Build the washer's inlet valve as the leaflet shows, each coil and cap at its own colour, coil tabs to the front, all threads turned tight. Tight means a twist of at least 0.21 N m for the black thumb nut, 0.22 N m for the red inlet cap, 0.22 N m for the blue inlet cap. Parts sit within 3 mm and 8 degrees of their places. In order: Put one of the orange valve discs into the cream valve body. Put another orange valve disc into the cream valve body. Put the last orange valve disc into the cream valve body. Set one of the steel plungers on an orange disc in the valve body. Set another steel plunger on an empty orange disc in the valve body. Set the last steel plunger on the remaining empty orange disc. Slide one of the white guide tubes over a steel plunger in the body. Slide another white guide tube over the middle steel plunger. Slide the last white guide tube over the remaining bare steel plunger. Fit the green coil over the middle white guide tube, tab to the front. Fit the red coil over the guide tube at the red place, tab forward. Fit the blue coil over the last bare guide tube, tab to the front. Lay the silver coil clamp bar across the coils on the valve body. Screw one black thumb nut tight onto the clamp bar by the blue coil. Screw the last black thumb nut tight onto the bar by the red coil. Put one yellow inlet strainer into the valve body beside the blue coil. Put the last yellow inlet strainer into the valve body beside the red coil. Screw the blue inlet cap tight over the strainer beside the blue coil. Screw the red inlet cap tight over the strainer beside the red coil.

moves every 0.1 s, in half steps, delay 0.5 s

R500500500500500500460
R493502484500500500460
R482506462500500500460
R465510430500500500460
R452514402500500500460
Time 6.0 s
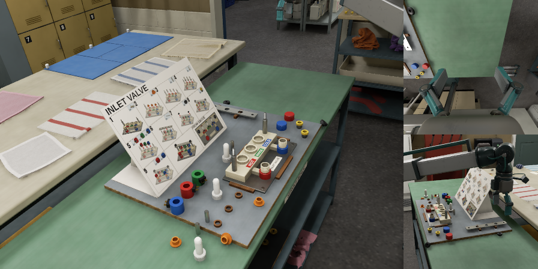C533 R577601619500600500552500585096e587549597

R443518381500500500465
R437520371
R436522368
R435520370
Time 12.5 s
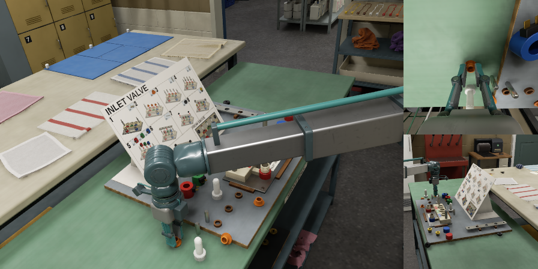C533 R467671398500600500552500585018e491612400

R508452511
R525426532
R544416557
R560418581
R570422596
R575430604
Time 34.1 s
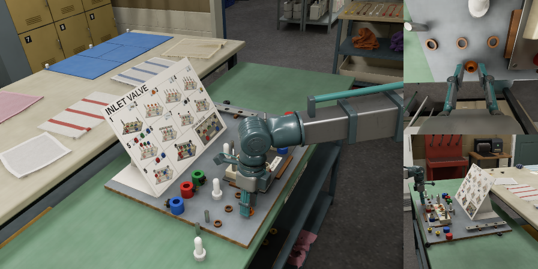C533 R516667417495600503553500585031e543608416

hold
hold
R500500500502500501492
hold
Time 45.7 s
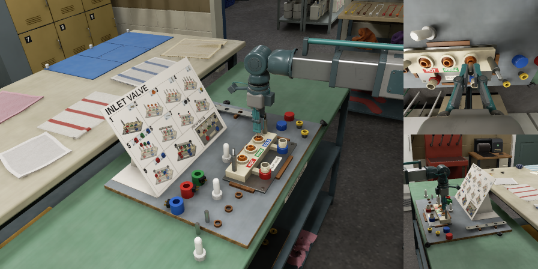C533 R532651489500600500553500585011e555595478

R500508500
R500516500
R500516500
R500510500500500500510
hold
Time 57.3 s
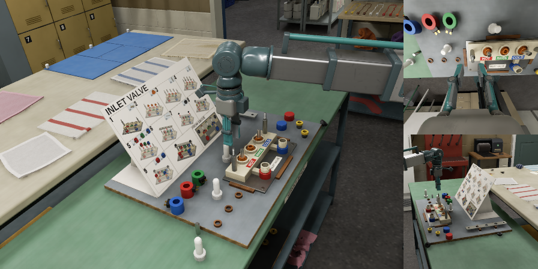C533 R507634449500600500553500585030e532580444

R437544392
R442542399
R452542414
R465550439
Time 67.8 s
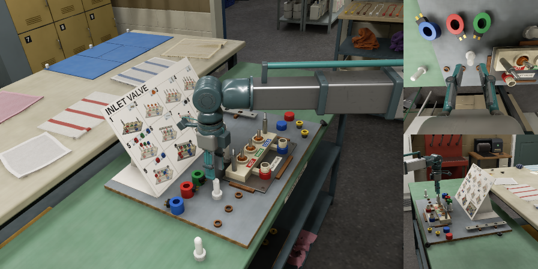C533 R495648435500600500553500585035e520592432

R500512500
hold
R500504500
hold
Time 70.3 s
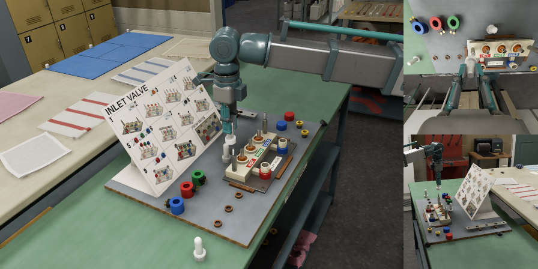C533 R509625453500600500553500585017e533572448

R502534501
R500520500
hold
hold
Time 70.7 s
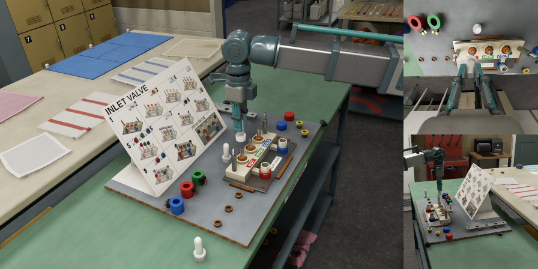C533 R516632463500600500553500585017e540578456

hold
hold
R500502500
R499504502
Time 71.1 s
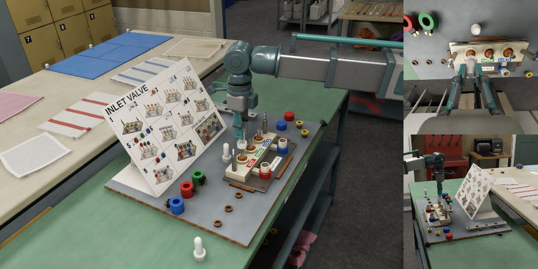C533 R516638464500600500553500585017e540584457

R499512502
R500520500
R500534500
R500542500
R500542500
R500534500
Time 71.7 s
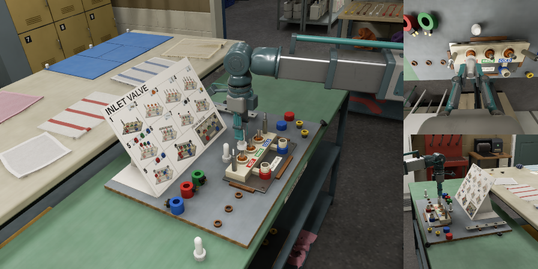C533 R516639464500600500553500585017e540584457

R500520500
hold
hold
hold
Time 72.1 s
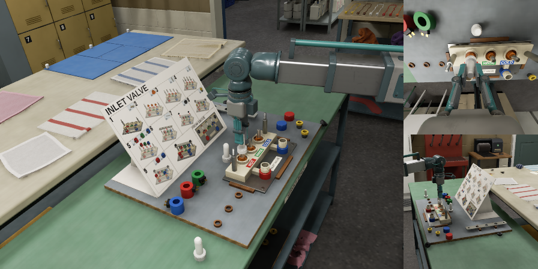C533 R516644464500600500553500585017e540588457

hold
R500502500
R501504498
R501510498
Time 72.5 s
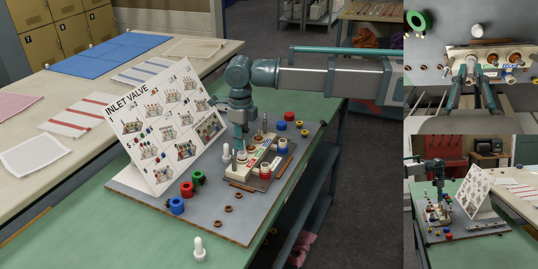C533 R516648464500600500553500585017e540592457

R501514498
R500512500
hold
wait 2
R500500500500500500510
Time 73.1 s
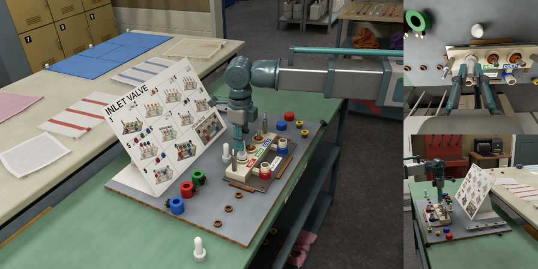C533 R516649464500600500553500585017e540593457

hold
hold
hold
hold
hold
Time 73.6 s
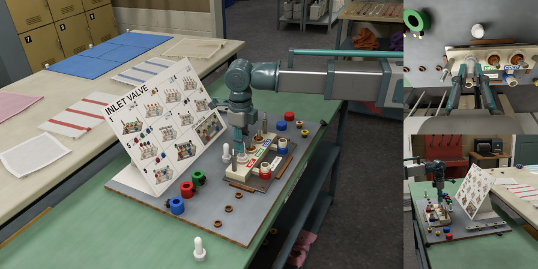C533 R516650464500600500553500585017e540594457

R500476500
R498452499
R498426495
R493416487500500500508
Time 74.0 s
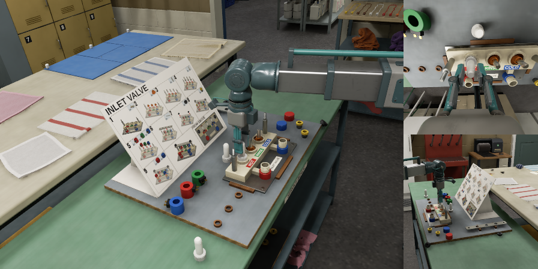C533 R516650464500600500553500585027e540594457

R484426466
R475446442
R462470412
R455488392
R448500380
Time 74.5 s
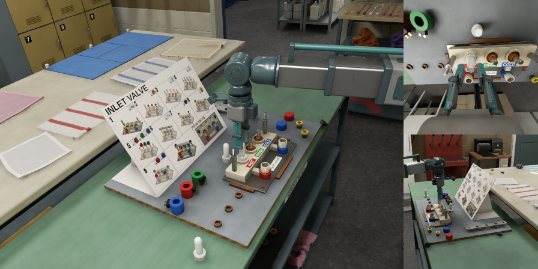C533 R516644463500600500553500585027e540589457

R446510374
R445516373
R445520373
R446520374
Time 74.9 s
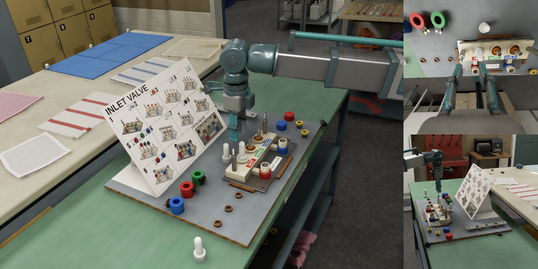C533 R512634456500600500553500585035e537580450

R446522374
R446522374
R446522374
R447522377
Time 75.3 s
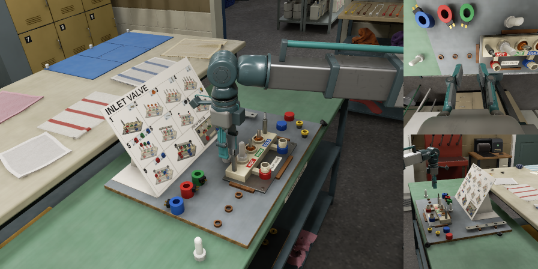C533 R505635438500600501553499585035e528581433

R448520380
R453522391
R459526409
R471538436
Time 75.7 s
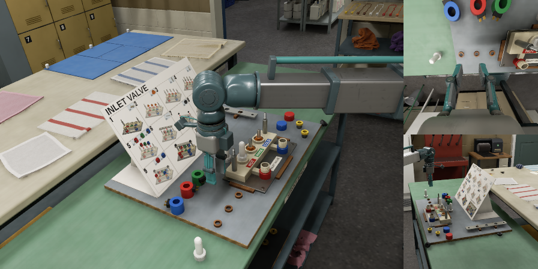C533 R495638415500600501553499585035e520584415

R484550459
R493550480
R498542492
R499526497
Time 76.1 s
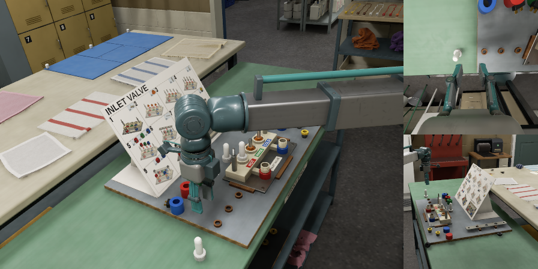C533 R486642396500600501553499585035e511586398

hold
hold
hold
R500528500
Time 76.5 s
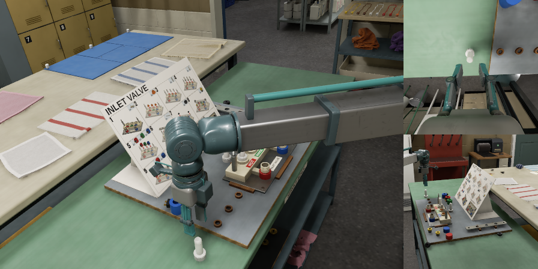C533 R483649387500600500553500585035e507592391

R502554501
R502566501
R502558501
R500536500
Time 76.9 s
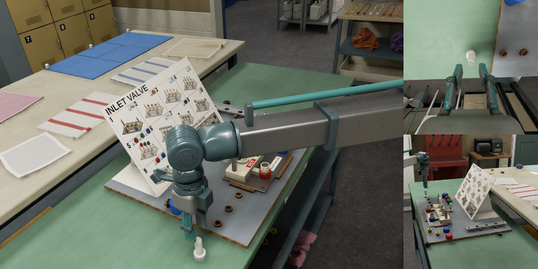C533 R482652387500600500553500585035e507595391

R501522498500500500476
R500512500
hold
R500504500
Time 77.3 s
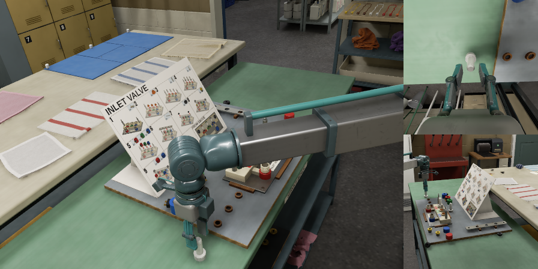C533 R483660387500600500553500585035e507601391

hold
hold
hold
R500500500500500500493
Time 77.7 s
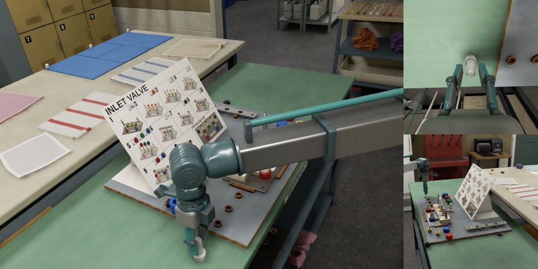C533 R483664387500600500553500585031e507605391

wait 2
R499478502
R503454506
R512436527
R525430550
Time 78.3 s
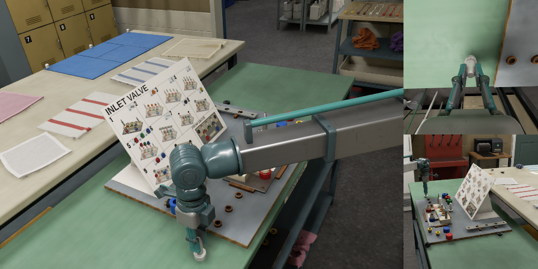C533 R483664387500600500553500585017e507606391

R538434580
R547434601
R553436614
R555436620
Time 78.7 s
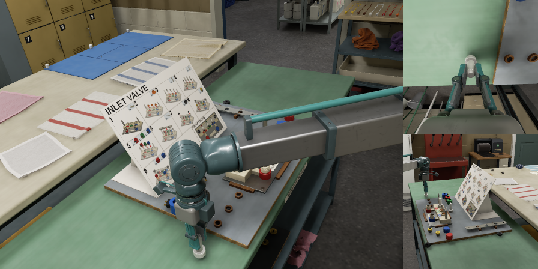C533 R483660387500600500553500585017e507603391

R555438620
R555436620
R555436620
R555436620
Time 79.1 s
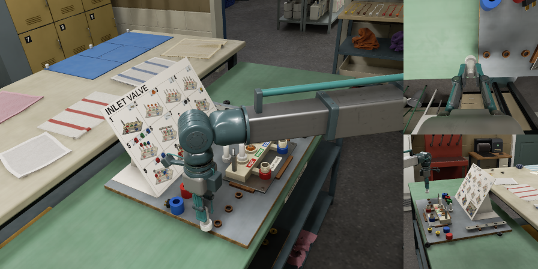C533 R489649400500600500553500585017e513594400

R555438620
R555440620
R555450622
R558462626
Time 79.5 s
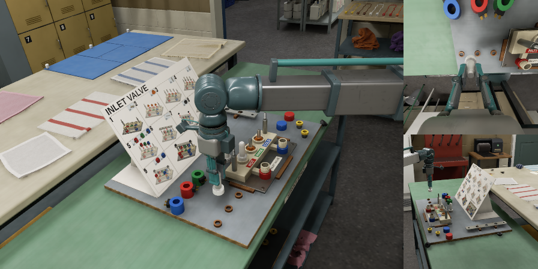C533 R498638419500600500553500585017e522585417

R560484627
R560500627
R556514621
R551524611
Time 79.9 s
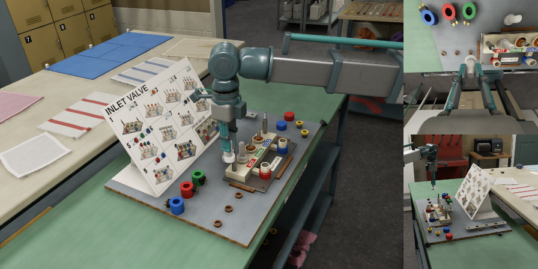C533 R507628439500600500553500585017e530576434

R542534592
R533544573
R520552546
R510554524
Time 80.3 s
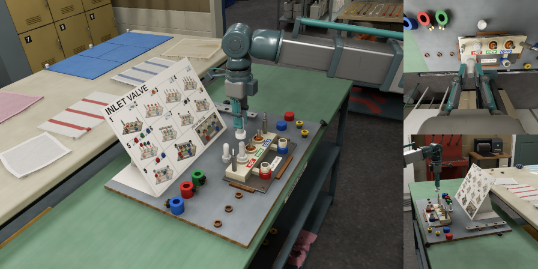C533 R516625460500600500553500585017e539572451

R503546506
R502536501
R500522500
hold
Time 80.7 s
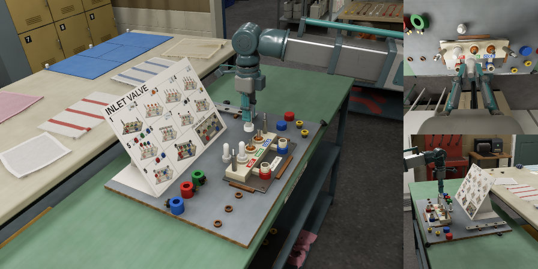C533 R523631475500600500553500585017e546577465

R500504500
hold
hold
hold
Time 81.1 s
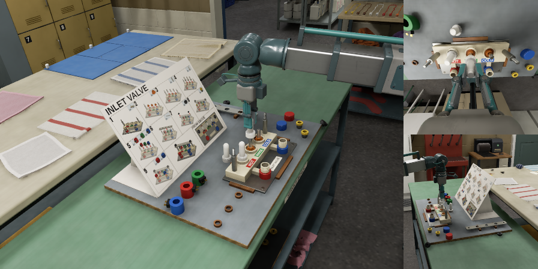C533 R524638476500600500553500585017e547583467

R500504500
R500512500
R500522500
R500534500
R500542500
R500542500
